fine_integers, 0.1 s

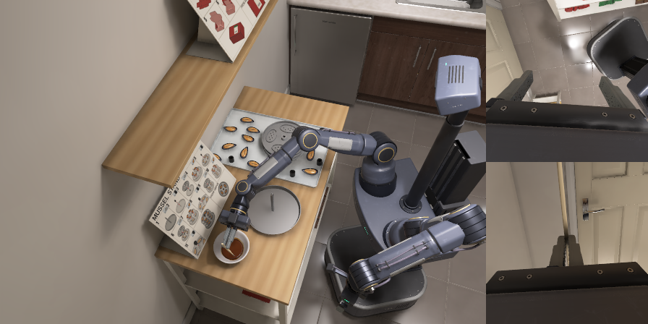R 757 92 196, 49 85 -21, -86 50 0, 5. L 377 344 181, 6 -6 -100, -70 -71 0, 110. Base. Camera 664 682 1503, -2 -59 -81, -98 16 -10
75711,9209,19610,-9188,15970,7441,528,37698,34385,18055,28754,-11750,1287,11000,0,0,0

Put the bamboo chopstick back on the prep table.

75733,8619,21810,-9199,15969,7434,0,37693,34378,18058,28768,-11757,1280,11000,-11,12,2
